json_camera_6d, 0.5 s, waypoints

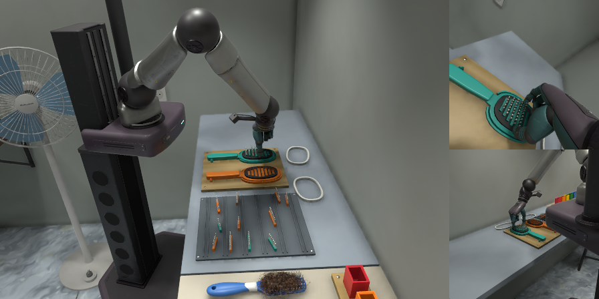R 125 -2 1222, 6 87 50, -1 -50 87, 32, tips 15 14 124, 15 78 125, 6 44 68, -9 41 60, -21 40 54. Base. Camera 647, -6 -87 -49
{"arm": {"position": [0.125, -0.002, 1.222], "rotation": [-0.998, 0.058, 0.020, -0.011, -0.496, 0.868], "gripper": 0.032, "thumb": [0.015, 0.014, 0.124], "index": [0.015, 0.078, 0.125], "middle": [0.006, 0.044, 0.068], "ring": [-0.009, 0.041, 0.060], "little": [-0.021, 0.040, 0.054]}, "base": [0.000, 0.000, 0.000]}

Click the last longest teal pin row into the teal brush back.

{"arm": {"position": [0.125, 0.003, 1.224], "rotation": [-0.998, 0.058, 0.020, -0.012, -0.495, 0.869], "gripper": 0.017, "thumb": [0.016, 0.022, 0.123], "index": [0.016, 0.070, 0.124], "middle": [0.006, 0.044, 0.063], "ring": [-0.010, 0.042, 0.057], "little": [-0.021, 0.041, 0.051]}, "base": [0.000, 0.001, 0.000]}
